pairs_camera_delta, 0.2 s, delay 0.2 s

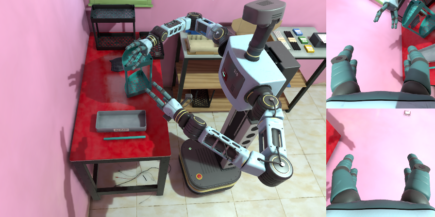R -158 -246 1175, -63 67 -39, 12 -41 -90, 112, tips 19 -66 131, 19 66 131, -19 66 131, -19 -66 131. L -25 -53 988, -64 -56 53, 32 43 84, 112, tips 19 66 131, 19 -66 131, -19 -66 131, -19 66 131. Base. Camera 1266, 6 -61 -79

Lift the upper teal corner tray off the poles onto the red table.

R: position x=+1 y=-1 z=+1 rotation rx=-0.1 ry=-0.1 rz=+0.0 thumb thumb_x=+0 thumb_y=+0 thumb_z=+0 index index_x=+0 index_y=+0 index_z=+0 middle middle_x=+0 middle_y=+0 middle_z=+0 ring ring_x=+0 ring_y=+0 ring_z=+0 | L: position x=+1 y=-1 z=+0 rotation rx=+0.0 ry=-0.1 rz=+0.0 index index_x=+0 index_y=+0 index_z=+0 middle middle_x=+0 middle_y=+0 middle_z=+0 ring ring_x=+0 ring_y=+0 ring_z=+0 | base forward=+57 left=-111 turn_left=-5.4
